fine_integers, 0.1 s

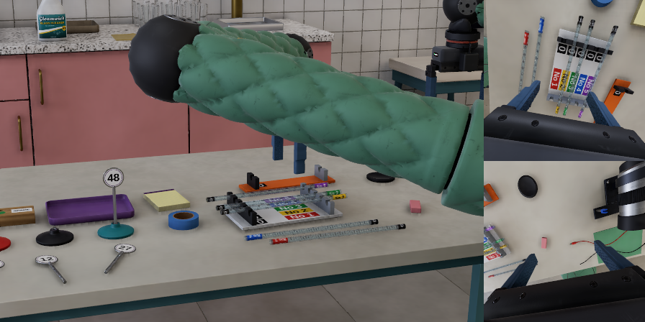R 802 24 211, 0 0 -100, 0 -100 0, 110. L 770 401 122, 0 -1 -100, 99 15 0, 90. Camera -703 850 574, 93 -22 -28, -23 -97 0
80169,2382,21111,31394,-12,-28,11000,76956,40076,12157,20468,23713,-59,8996

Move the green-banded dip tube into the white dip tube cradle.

80154,2427,21083,31402,-11,-14,11000,73231,39236,14991,20470,23708,-77,10996
